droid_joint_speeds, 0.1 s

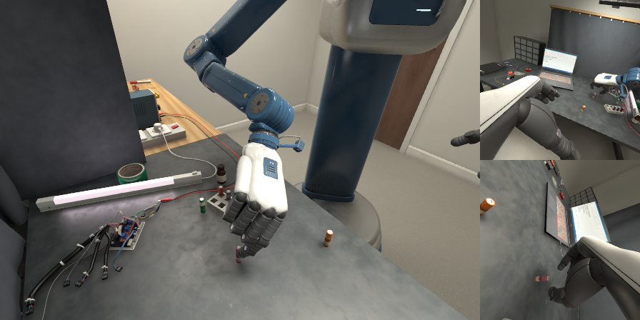R joints 17 48 -40 109 8 -58 17, 711 -359 87, 26 -42 -87, 90 44 6, 30, tips 21 31 176, 22 102 179, 9 62 105, -14 57 94, -30 56 84. L joints -9 41 -12 131 58 -49 36, 510 118 225, -8 -73 -68, -99 16 -5, 136, tips 21 15 175, 30 -148 177, 6 -149 178, -18 -150 173, -40 -147 146. Torso joints 493. Camera 1051 -295 515, -82 -16 -56, -20 98 1

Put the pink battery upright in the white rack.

[-0.01, -0.02, 0.01, -0.02, -0.01, 0.01, -0.01, 0.79, 0.000, 0.000, 0.000, 0.000, 0.000, 0.000, 0.000, 0.000, 0.000, 0.000, 0.000, 0.000, 0.000, 0.000, 0.000, 0.00, 0.00, 0.00, -0.01, 0.00, 0.01, -0.01, 0.00, 0.000, 0.000, 0.000, 0.000, 0.000, 0.000, 0.000, 0.000, 0.000, 0.000, 0.000, 0.000, 0.000, 0.000, 0.000, 0.005]
